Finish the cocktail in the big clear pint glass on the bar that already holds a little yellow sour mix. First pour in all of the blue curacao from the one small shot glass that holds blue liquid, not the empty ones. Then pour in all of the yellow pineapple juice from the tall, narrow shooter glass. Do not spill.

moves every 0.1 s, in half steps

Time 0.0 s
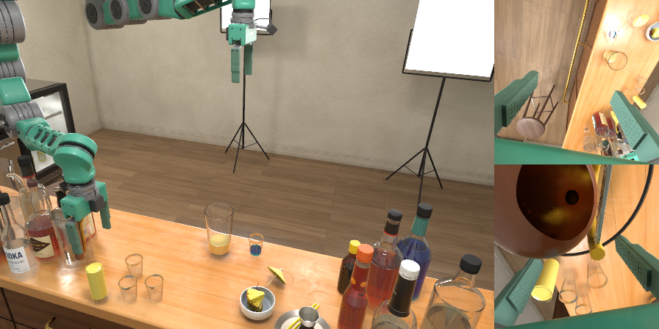C527 R399657444500600500531500595104e331597510 L496563513500600500469500405104e426517574

hold
B502502504
B506509513
B513518526
B519527540
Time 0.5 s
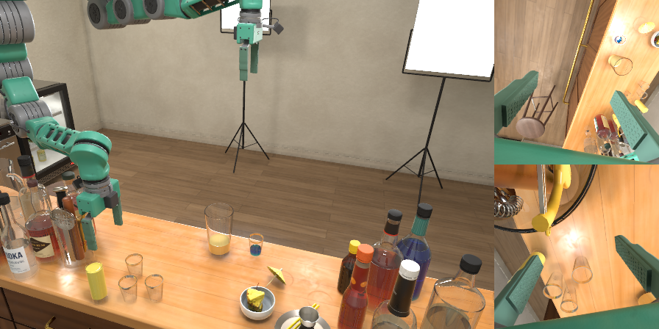C527 R410657450500600500527500596104e337597512 L504563524500600500473500404104e429517579

B524535552
B528542562
B532548571
B534552577
B535554579
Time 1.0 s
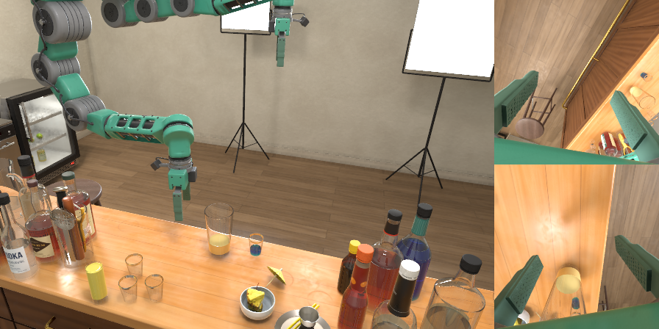C527 R458657488500600500503500600104e370597529 L532563583500600500498500400104e445517615

B535554579
B534552577
B532548572
B529544566
B525537555
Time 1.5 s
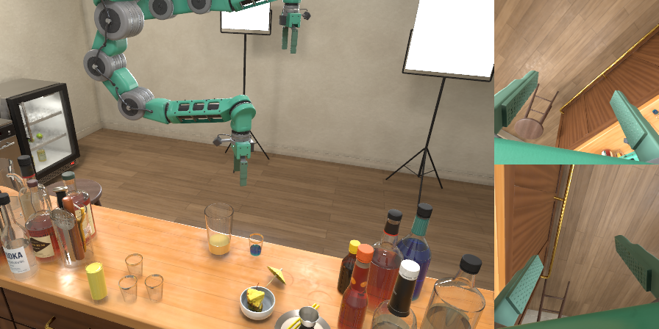C527 R498657540500600500477500597104e404597558 L545563650500600499523499403104e452517661

B521530545
B516522533
B509513519
hold
hold
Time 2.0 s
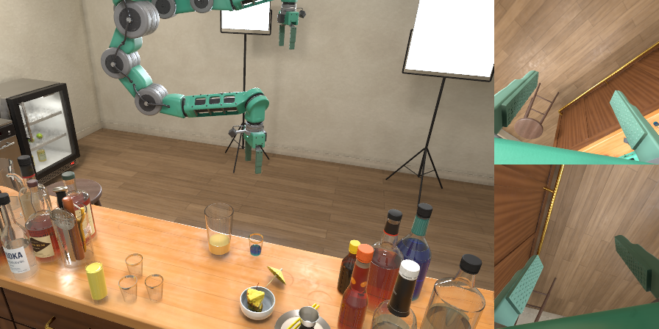C527 R508658559500600500469500595104e414597572 L545563673500600500531499405104e452517680

hold
hold
hold
hold
R498500488498498502471
R495498472496494504500
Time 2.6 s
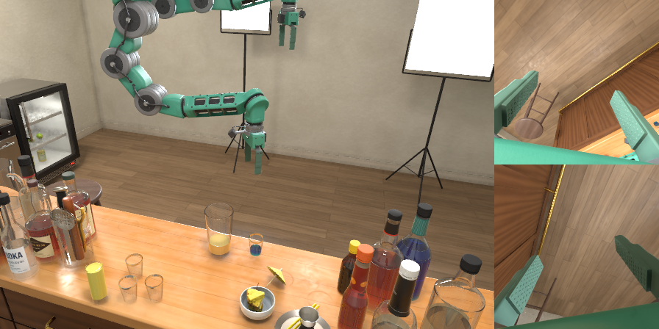C527 R507657557499600499468501595104e414597572 L545563672500600500531500405104e452517679

R493498450488484508500
R492498430480474515500
R493502406473462521500
R497502386469456525500
R500504376467454527500
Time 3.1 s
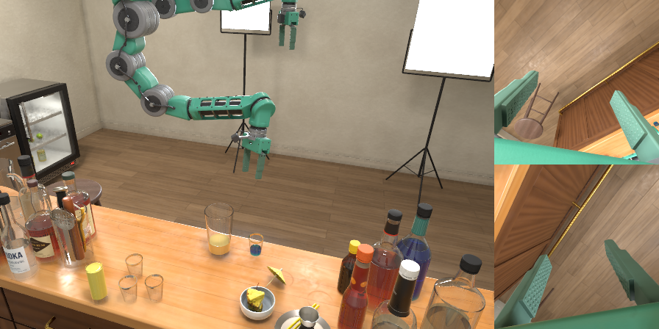C527 R506658536487597479443510581075e421597570 L545563672500600500531500405104e452517679

R504506370465454527500
R508510368465452527500
R510514366465452527500
R512518370467452525500
R514522374465452525500
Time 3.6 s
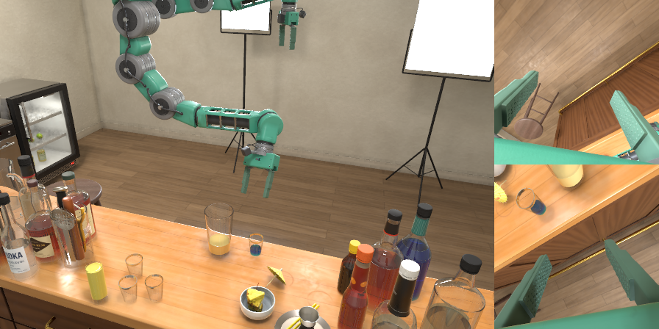C527 R508661504482583447414512549075e429599566 L545563672500600500531500405104e452517679

R513526382465450525500
R513530394465452525500
R511532410469454523500
R510532430473462519500
R507528454480474513500
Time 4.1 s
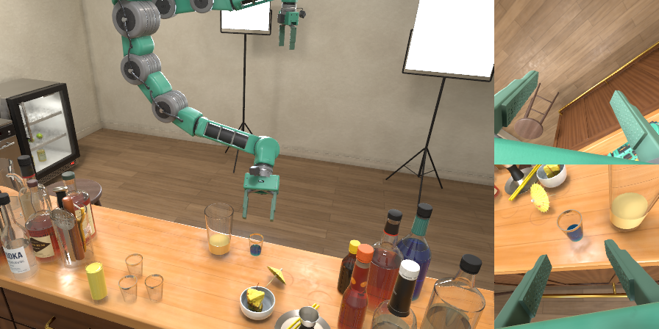C527 R511668482490563423401501513075e432601563 L545563672500600500531500405104e452517679

R503524472490486506500
R504514486496494502500
hold
hold
hold
hold
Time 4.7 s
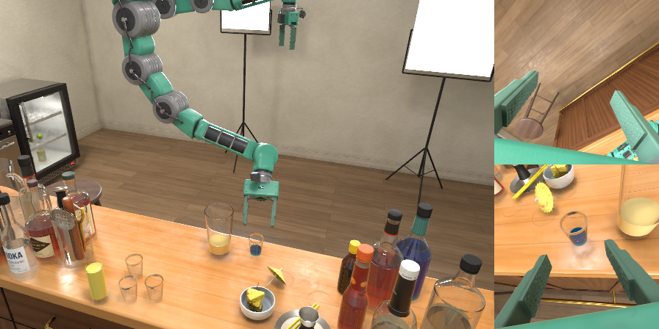C527 R511670479492561421400500509075e433601563 L545563672500600500531500405104e452517679

R500500500
hold
R498500498
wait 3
R500506490
R497512478500500500490
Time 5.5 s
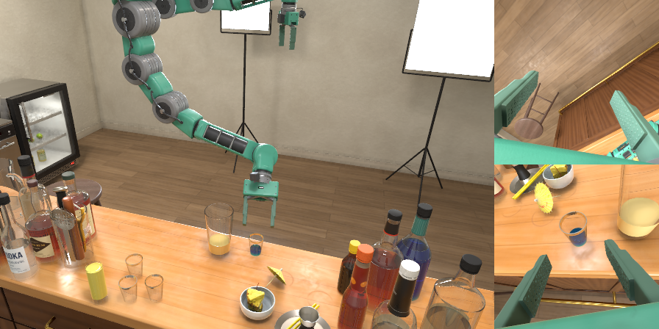C527 R511671479492561421400500509075e433601562 L545563672500600500531500405104e452517679

R493524456
R488532440498498500500
R490538428
R492538432
R496530446
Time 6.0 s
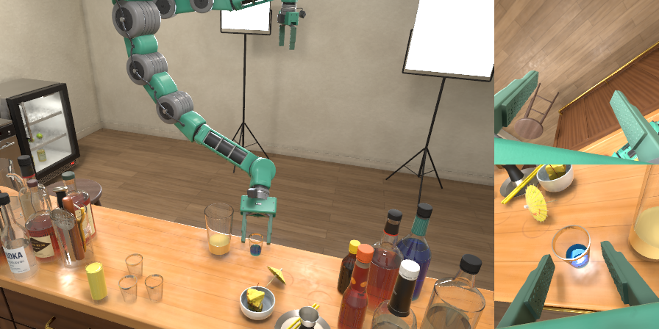C527 R509678465493560420400500509065e439599556 L545563672500600500531500405104e452517679

R497520466
R498510484
hold
hold
R502500500500500500460
